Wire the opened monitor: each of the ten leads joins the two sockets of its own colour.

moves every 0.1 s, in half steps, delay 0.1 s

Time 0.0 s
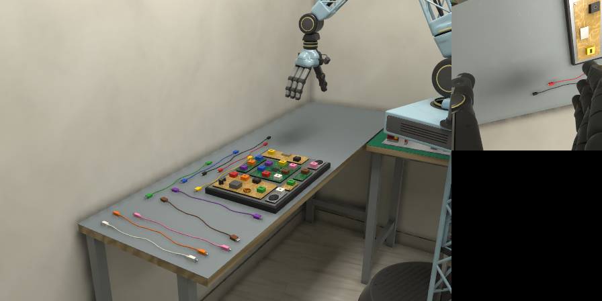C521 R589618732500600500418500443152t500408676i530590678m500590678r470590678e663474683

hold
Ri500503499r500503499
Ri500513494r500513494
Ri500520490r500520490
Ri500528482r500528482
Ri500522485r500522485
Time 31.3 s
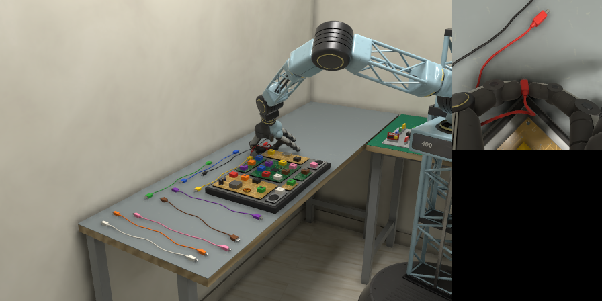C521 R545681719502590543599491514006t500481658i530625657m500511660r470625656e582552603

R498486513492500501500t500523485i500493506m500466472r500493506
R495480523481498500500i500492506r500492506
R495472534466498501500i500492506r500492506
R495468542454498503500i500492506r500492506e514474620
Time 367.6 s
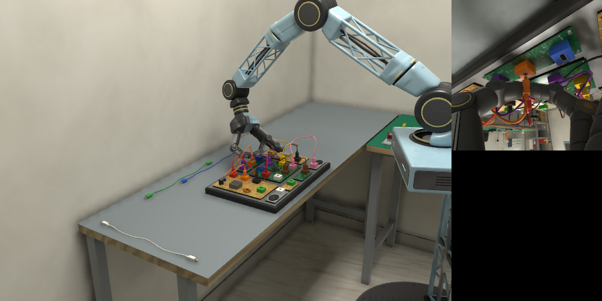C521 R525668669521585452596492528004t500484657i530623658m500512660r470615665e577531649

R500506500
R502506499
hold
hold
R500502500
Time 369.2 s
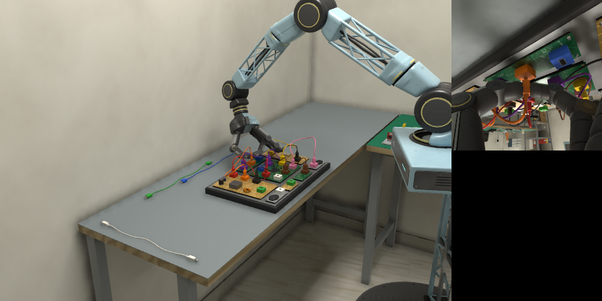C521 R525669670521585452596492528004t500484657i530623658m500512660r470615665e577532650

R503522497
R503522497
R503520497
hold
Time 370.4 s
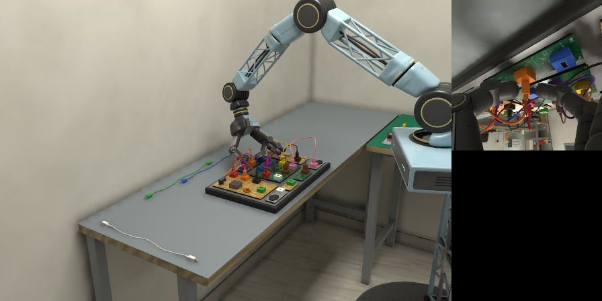C521 R525670670521585452596492528022t500477658i530622660m500522660r470624658e577532650

R502474499t500502500i500503497
R502476499t500503500m500499500r500501499
R501484497m500499500
R499492498i500505496
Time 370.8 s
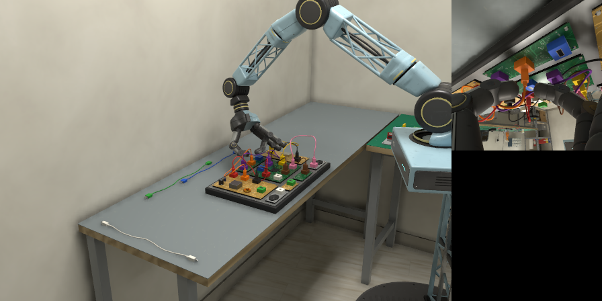C521 R526665669521585452596492528018t500478658i530621660m500520660r470623659e578529649

R500498500
Ri500504496
Ri500501499
hold
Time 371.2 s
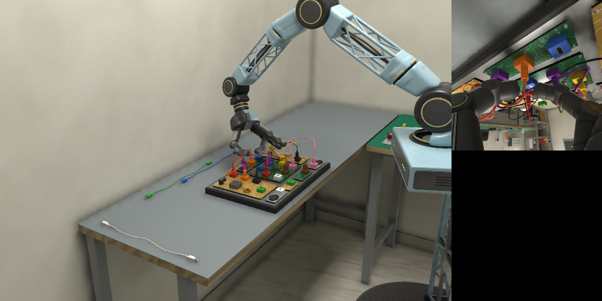C521 R526665669521585452596492528017t500478658i530625656m500519660r470623659e578529649

Rt500503500m500497500r500502498
Rt500505500m500495500
Rm500495500
Rt500504500m500495500
Rt500504500m500495500
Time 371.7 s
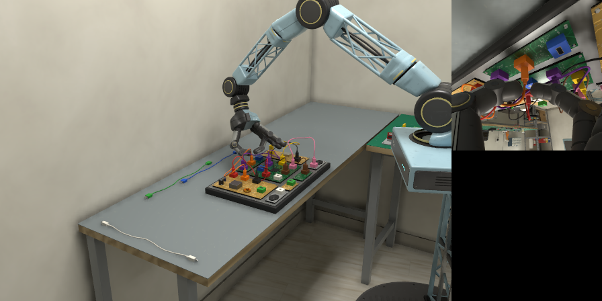C521 R526665669521585452596492528009t500482658i530625657m500515660r470622659e578529649

Rt500504500m500495500
Rt500504499m500495500
Rt500504499m500495500
R500502500t500505499m500495500
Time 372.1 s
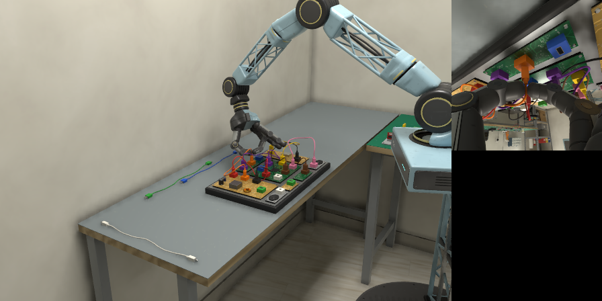C521 R526665669521585452596492528000t500486658i530625657m500509660r470622659e578529649

R500510500m500495500
R500516500t500503498i500499501m500495498r500502498
R502524499t500511492i500496504m500482488r500499500
R503530501t500519486i500493506m500471477r500496503
R503532503t500522485i500492507m500465472r500493505
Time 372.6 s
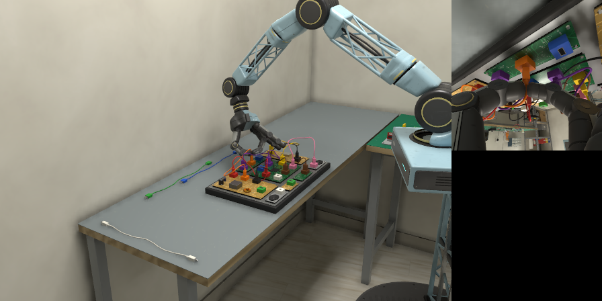C521 R525666669521585452596493528000t500487657i530624658m500509660r470621660e578529649

R504532505i500490508r500494505
Rt500520489i500493505m500467476r500496503
Ri500494504m500468478r500498501
hold
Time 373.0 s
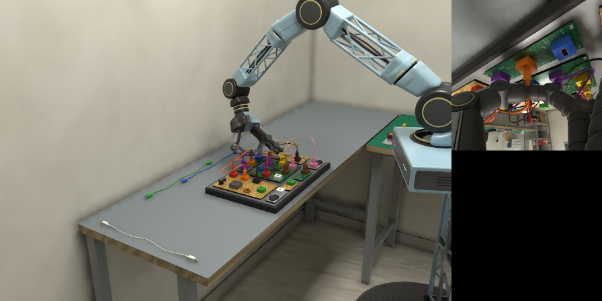C521 R525667668520585452596493528000t500491652i530612668m500506655r470611668e578529649

Ri500495503m500469480r500497502
Ri500494504r500494503
R503522509t500514494i500497502m500474484r500497502
R503514509t500500501i500508495m500493496r500507495
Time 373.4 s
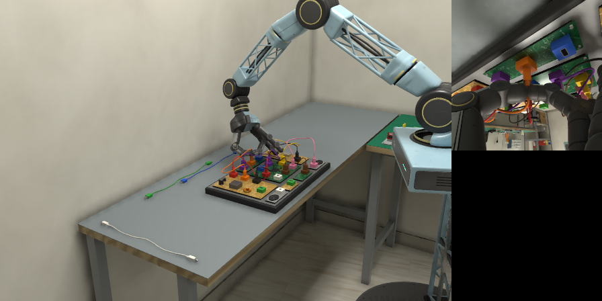C521 R525667668520586452596493528000t500491653i530606671m500506656r470606671e578529648

R503510509t500485506i500512492m500514503r500514490
Rt500481505i500511492m500521504r500517487
R499508509t500478506i500507495m500524504r500514488
R499508509t500478506i500507494m500515503
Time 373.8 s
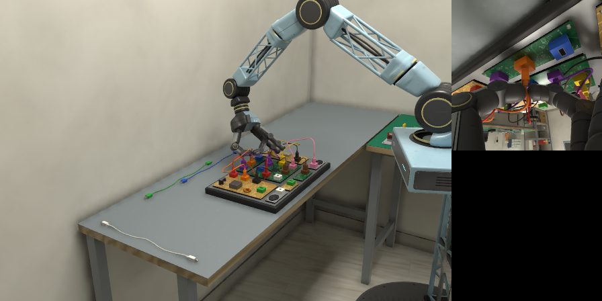C521 R526666669521585452596493528014t500482654i530616664m500519659r470621661e578530649

R500498506499500498500t500486504i500507494m500505501r500502498
R497480510503500501500t500498500i500505496m500499500
R494464515510500503500t500503499i500505496r500502498
R495452521516502505500t500505499r500503497
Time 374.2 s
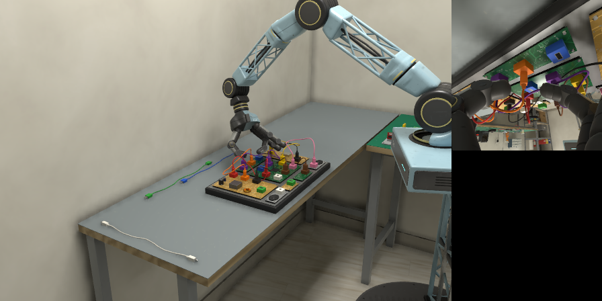C521 R525665671520586453596492528038t500467658i530623659m500528660r470622659e579528648

R495440523522502509500t500503500
R497438522527502512500i500502498r500504496
R496448518527502510500i500503497
R495464510520500508500i500504496
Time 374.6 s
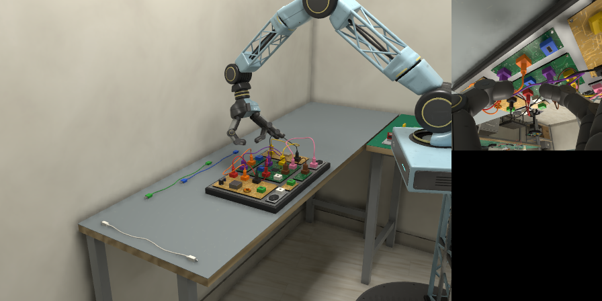C521 R524653676513594468597495525033t500470658i530622659m500527660r470622659e585515639

R498482507511500502500i500505495
R499492504i500506494
Ri500507493
Ri500508492
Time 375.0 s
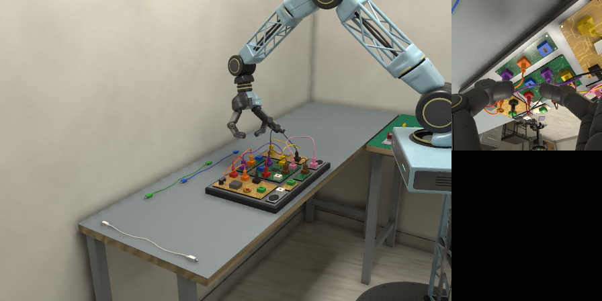C521 R524650677510596474597496523033t500471658i530621660m500527660r470622659e587512636

Ri500508491
R500502500i500509490
R502506499i500509489
R505512496i500508490e498502505
R508520493i500507490
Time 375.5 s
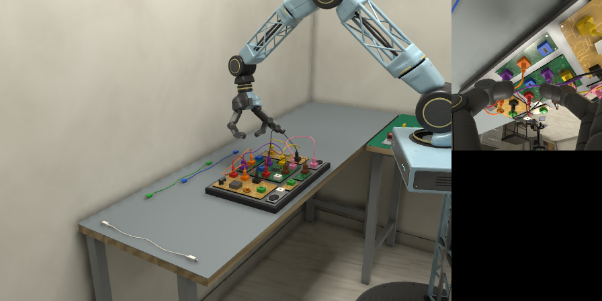C521 R524650677510596474597496523033t500471658i530624658m500527660r470622659e587512636

R511524490i500507490
R513526489i500503496
R511520490i500499500
R508514493i500498502
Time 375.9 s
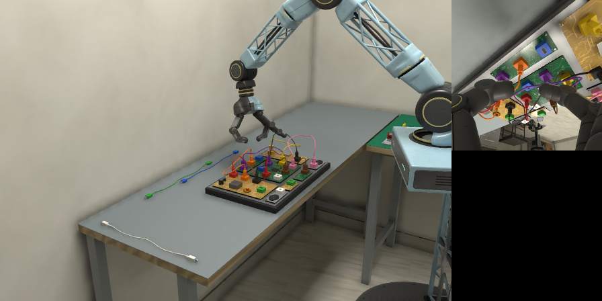C521 R527655675511596474597495524033t500471658i530626656m500527660r470622659e586513637

R505510496
hold
Ri500503497
Ri500503497
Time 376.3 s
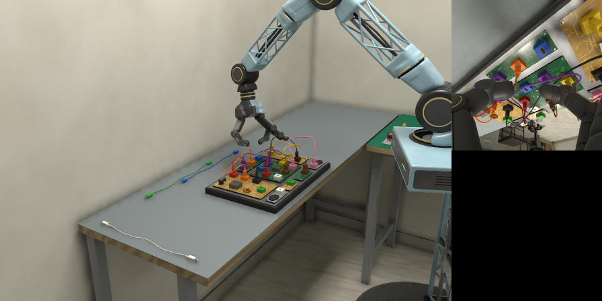C521 R527657675511596474597495524033t500471658i530622659m500527660r470622659e586513637

Ri500502498
Ri500494505
Ri500486511
Ri500490507
Ri500495504
hold
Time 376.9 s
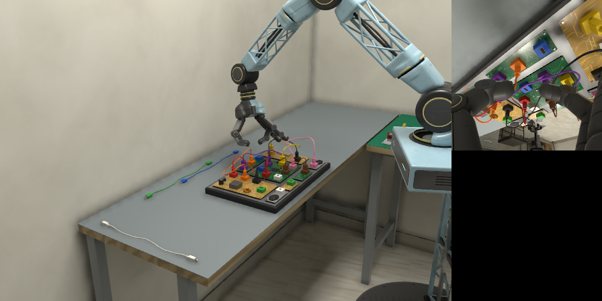C521 R527657675511596474597495524033t500471658i530611669m500527660r470622659e586513637

Ri500503498
hold
Ri500502499
hold
Ri500499500
Ri500498501
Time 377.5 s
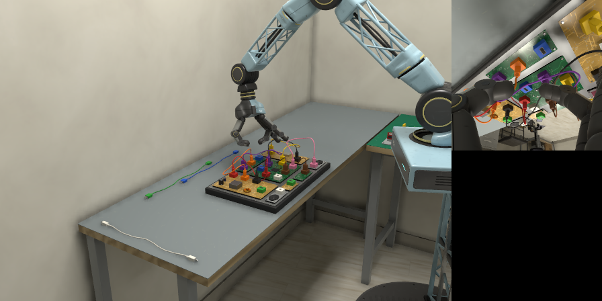C521 R527657675511596474597495524033t500471658i530609669m500527660r470622659e586513637

Ri500496502
Ri500493503
R498498501i500493503
R496496499i500492503
R496496499i500491503
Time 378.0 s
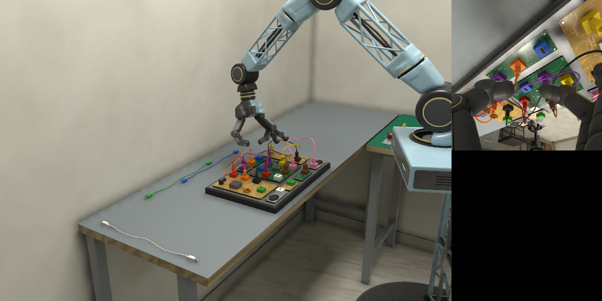C521 R527657675511596474597495524033t500471658i530602673m500527660r470622659e586513637

R494494500i500491503
R494492500i500491503
R492490501i500491502
R492490501i500492502
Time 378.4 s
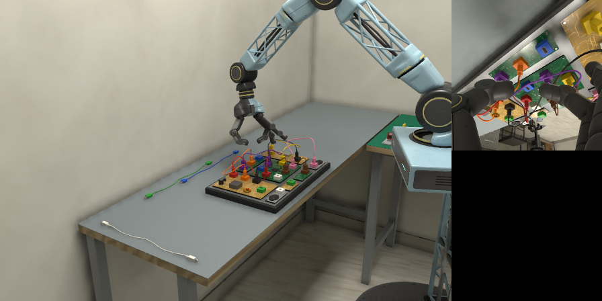C521 R526656675511596474597495524033t500471658i530590677m500527660r470622659e586513637

R492492501i500492501
R494492500i500492501
R494492500
R492492503i500497500
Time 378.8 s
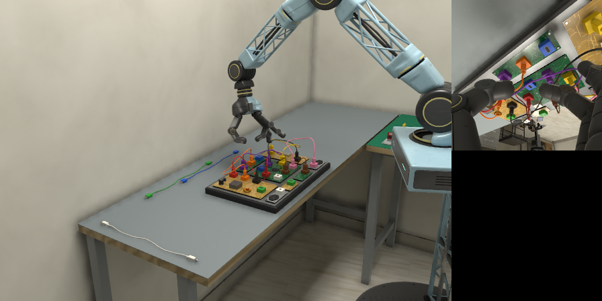C521 R524654675511596475597495524033t500471658i530581678m500527660r470622659e586513636

R492492503
R492492501
R494490500
R494492500
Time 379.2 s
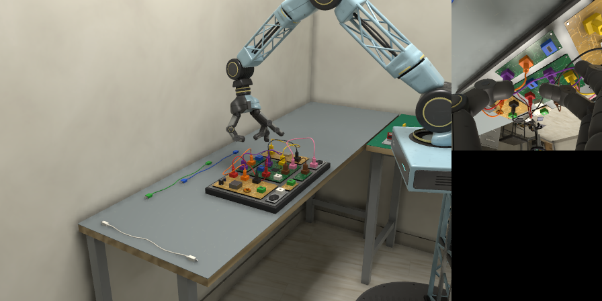C521 R522652675511596475597495525033t500471658i530578678m500527660r470622659e585513636

R494492500
R492492501
R492492501
R492492501
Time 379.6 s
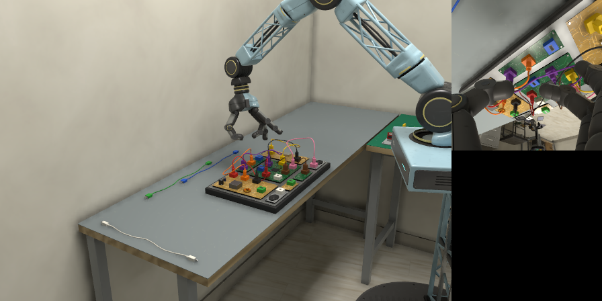C521 R521650675511596475597495524033t500471658i530578678m500527660r470622659e585513636

R492492501
R494492500
R496494501
R498496501
